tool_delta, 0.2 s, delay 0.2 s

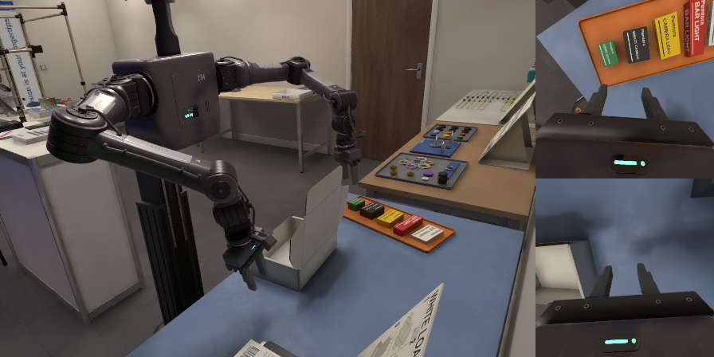R -65 558 725, 19 97 12, -54 21 -81, 40. L 265 520 1217, 12 99 -2, 32 -6 -95, 56. Base. Camera 675, -3 38 93, 100 7 0

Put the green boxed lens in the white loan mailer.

R500500501500500500500 L542462562508490466500 B500500500
